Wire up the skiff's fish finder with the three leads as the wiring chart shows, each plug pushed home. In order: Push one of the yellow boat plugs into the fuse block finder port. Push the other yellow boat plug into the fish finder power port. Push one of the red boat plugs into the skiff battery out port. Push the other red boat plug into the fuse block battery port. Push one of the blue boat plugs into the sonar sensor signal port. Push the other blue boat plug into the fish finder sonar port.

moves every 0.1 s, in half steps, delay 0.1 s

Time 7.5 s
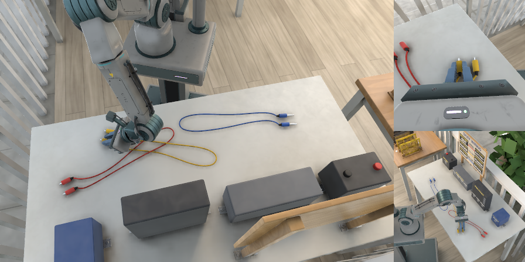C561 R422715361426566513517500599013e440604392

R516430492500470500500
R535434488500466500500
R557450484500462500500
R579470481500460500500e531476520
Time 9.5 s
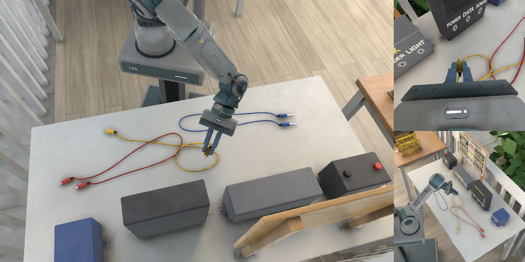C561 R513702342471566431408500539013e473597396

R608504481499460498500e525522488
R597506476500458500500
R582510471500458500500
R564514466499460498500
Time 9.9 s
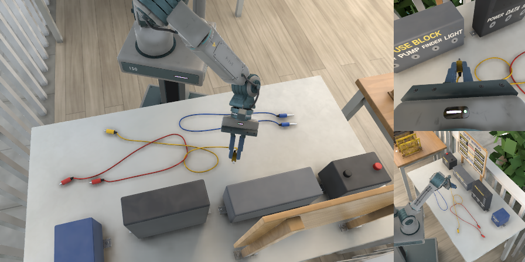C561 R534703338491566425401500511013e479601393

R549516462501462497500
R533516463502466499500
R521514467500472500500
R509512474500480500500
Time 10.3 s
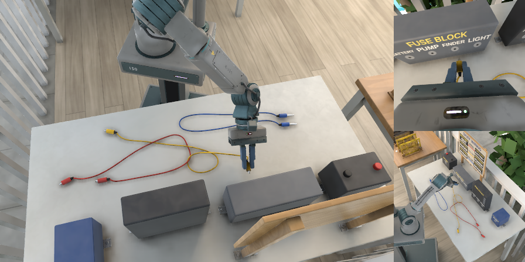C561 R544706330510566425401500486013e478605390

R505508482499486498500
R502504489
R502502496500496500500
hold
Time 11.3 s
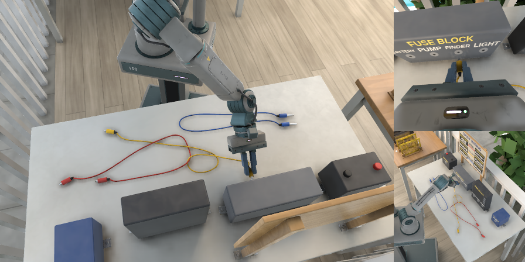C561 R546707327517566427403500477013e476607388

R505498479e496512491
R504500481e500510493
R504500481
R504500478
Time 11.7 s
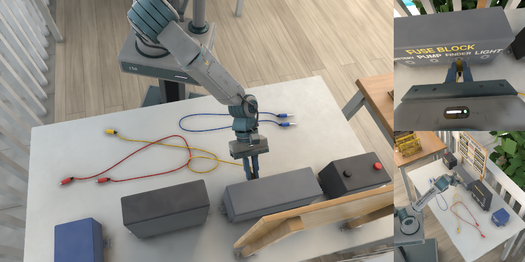C561 R547707322518566427403501476013e475609387

R505500475497498499500
R506500477
hold
hold
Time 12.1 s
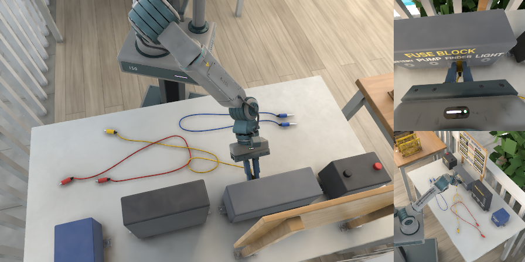C561 R547707321518567428403500476013e476610386

R502500492
R500500500
R498500501
hold
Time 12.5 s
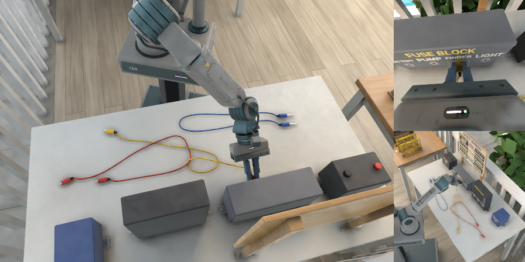C561 R547707321519566427403500476013e476609386

R498498501
hold
hold
R498498501500502500515
hold
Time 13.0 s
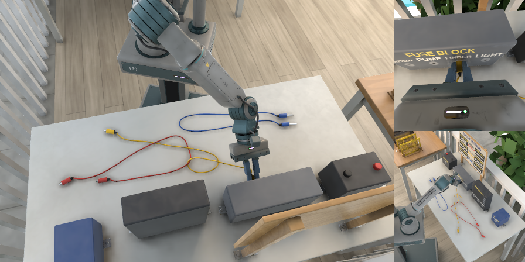C561 R547707321519566427403501476019e475609386

R501500502500500500500
hold
R497492509500502500500
R490474524500510500500
R475460541500520500500
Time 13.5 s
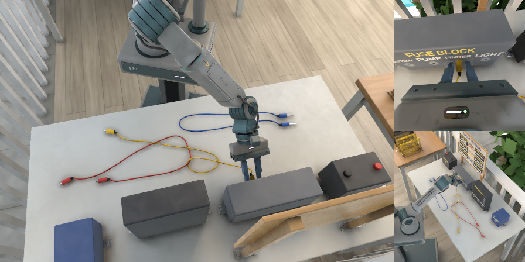C561 R547707321518566427403501477028e475609387

R457456551500528500500
R437462550500536500500
R422474545500540500500
R412486537501542502500e488474522
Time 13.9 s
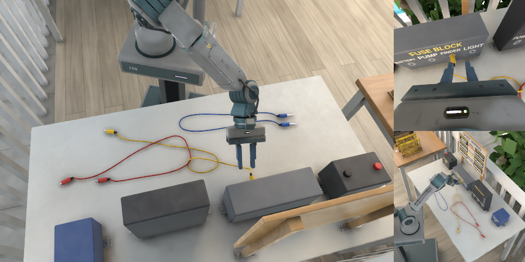C561 R539699330505566425400501494028e475600394

R407496531501542502500
R405500528501542502500
R406502529501542502500
R406500529500544500500
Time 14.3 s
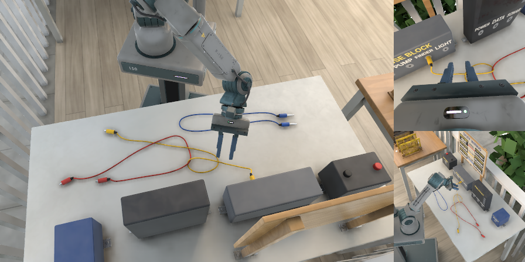C561 R521697337484566427402501522028e473595398

R406500529500544500500e484490508
R407500531501542502500e481492508
R409500532501542502500e481492508
R409500532501542502500e483490507
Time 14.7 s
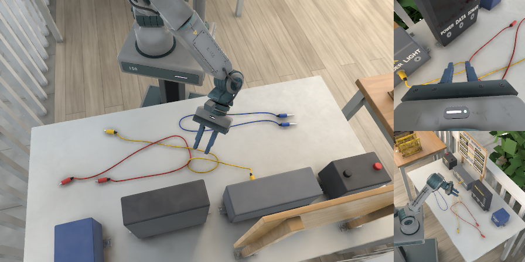C561 R503697343464566434413501549028e470592400

R410500531500542500500e481490508
R410500531500542500500e478492507
R410502534500542500500
R410500534501542502500
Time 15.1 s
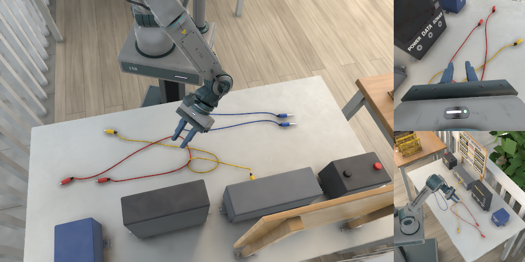C561 R485697350447566448431501572028e466590402

R411500533501542502500
R414500534500540500500
R412500535500540500500
R415500535500542500500
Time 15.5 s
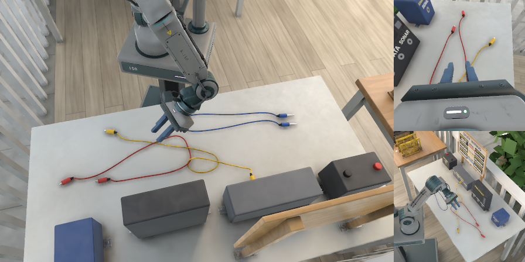C561 R467698356434566465454501589028e461588404

R417502534501542502500e465500502
R423506532501542502500
R431514530500540500500
R442522525500540500500
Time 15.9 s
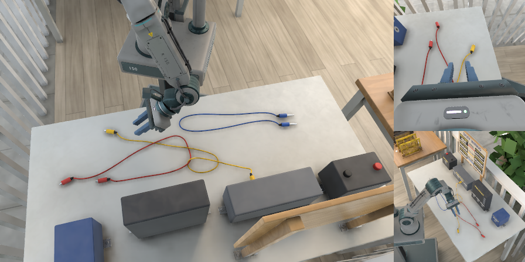C561 R450698363426566486481500598028e454588405

R454530521500538500500
R467532515500534500500
R479530512500528500500
R488524508500520500500
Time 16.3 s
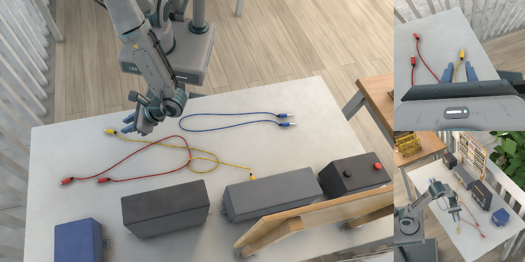C561 R440704368426567505508501600028e450592401

R493518504500514500500
R497510502500508500500
hold
hold
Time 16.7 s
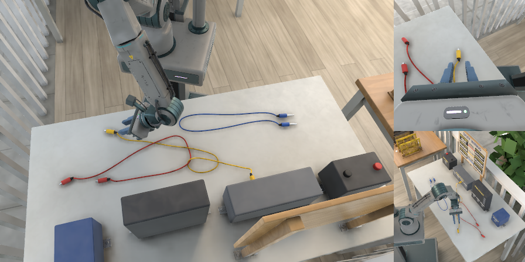C561 R438707369427567514519501598028e449596397

R500500500
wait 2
R481510503
R460520505
R448530506503498501500
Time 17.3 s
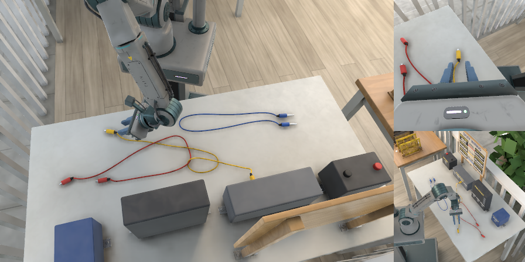C561 R436709369427567514519500598028e448596397

R451532506e471518488
R461530507
R470522506
R481516503
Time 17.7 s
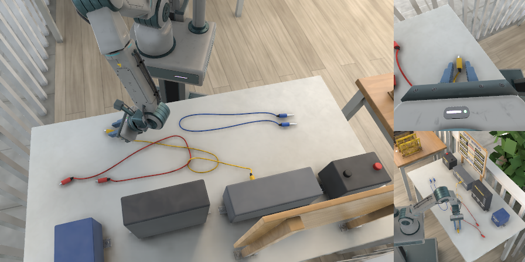C561 R427715370426566514518499598028e443599395

R487512502
hold
hold
hold
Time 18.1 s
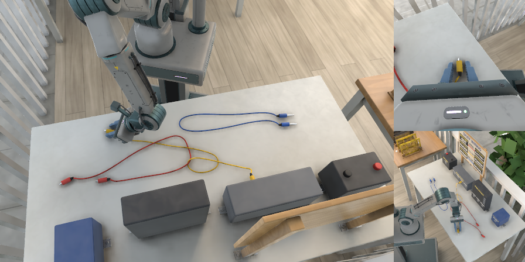C561 R425717370426566514518499598028e442601394

hold
R500500500
hold
hold
R500500500500500500471
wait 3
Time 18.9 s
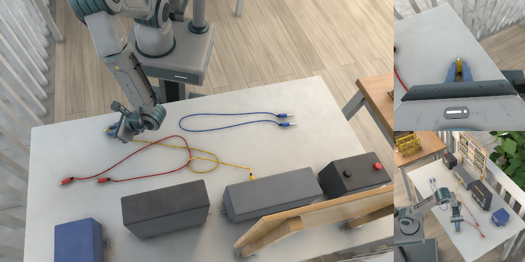C561 R425717370426566514518499598013e442601394

R500488500500496500500
R499466498500488500500
R503444493499478498500
R511436488499472498500
R522440478500466500500
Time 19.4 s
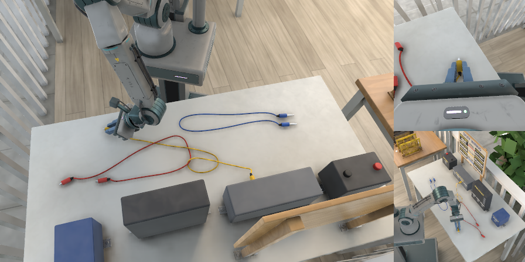C561 R425711370426566508510500599013e443595399

R532452472501462502500
R541468468500460500500
R548482463500460500500
R553492460500460500500
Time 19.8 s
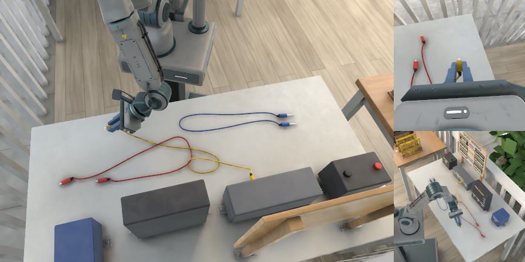C561 R431701365426566489485500599013e447587407

R556498458500460500500e512500499
R559502458499458498500e508502497
R559504458499458498500
R559504458499458498500
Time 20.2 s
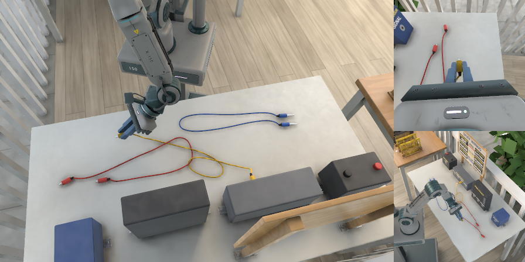C561 R442700357432566469458500591013e450586408

R559502458500460500500
R560502460500460500500
R561502459500460500500
R561504459499460498500
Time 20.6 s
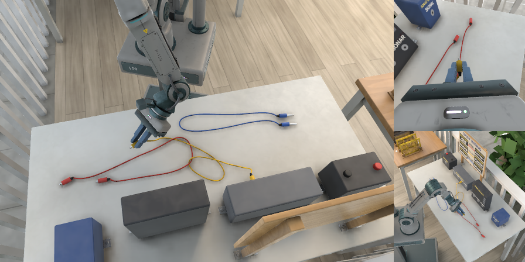C561 R454701348443566451434499575013e453587407

R561502459499460498500
R563502460499458498500
R564502462500458500500
R562502463500460500500e492508491
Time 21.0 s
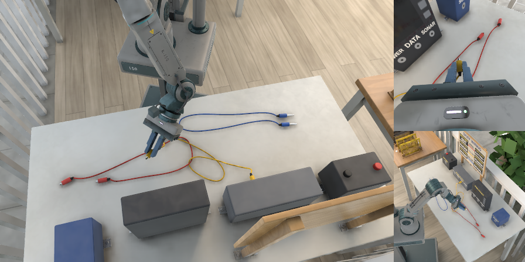C561 R466701340460566437416500554013e454588405

R561502462499460498500
R558504461499460498500
R558506461499458498500
R554508459500458500500
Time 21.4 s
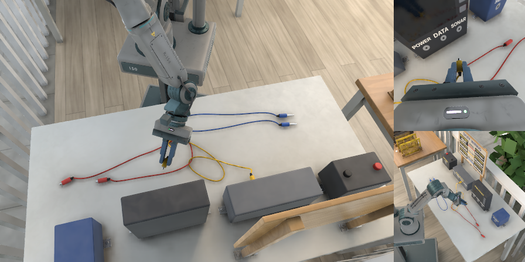C561 R479702332479566428404500528013e452590403

R548510456502460499500
R540512456502460499500
R534514458499462498500
R528514462499466498500
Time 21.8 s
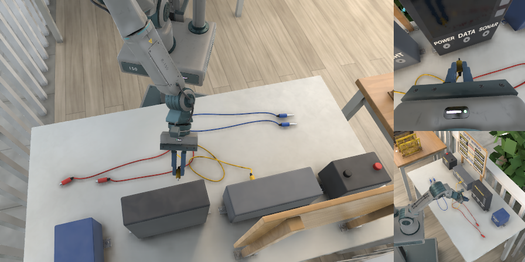C561 R489704324500567425400500500013e450593400

R519514468499474498500
R512510475500480500500
R505508482500486500500
R502504489500492500500
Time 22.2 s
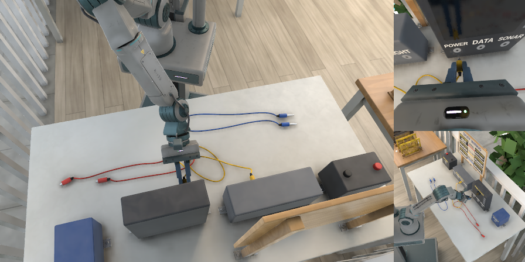C561 R493707317514566427402500481013e445598396

hold
hold
hold
hold
hold
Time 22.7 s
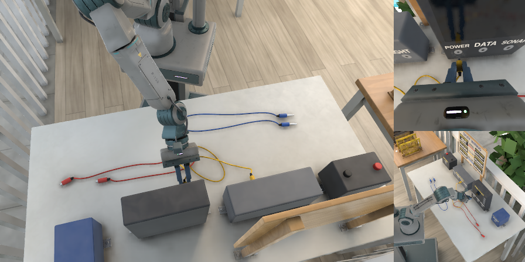C561 R493707316517566427403500477013e444599395

R504498488499500498500
R509498477
R509500474
R507500478
R504500481
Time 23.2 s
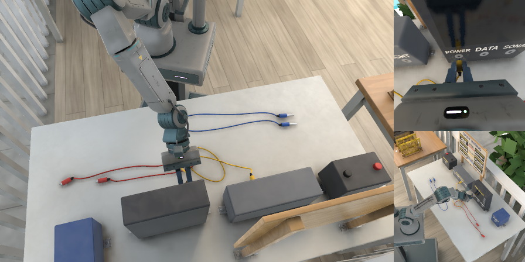C561 R495707312517566427403501477013e444600394

R504498481
R504500478
R505500475
R506500477
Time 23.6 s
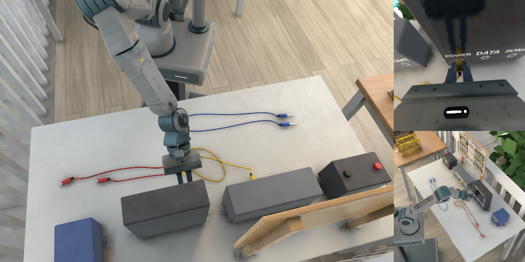C561 R495707310518567428403501477013e446601393

hold
hold
R503498493
R500498500
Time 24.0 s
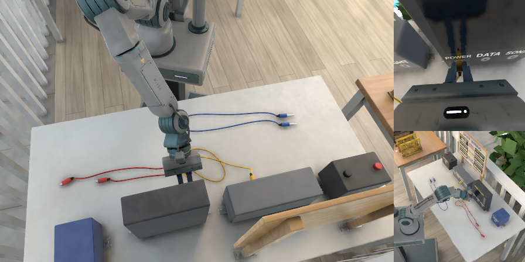C561 R495707309517567428403501477013e447601393

R499498503
hold
hold
R501498502500500500515
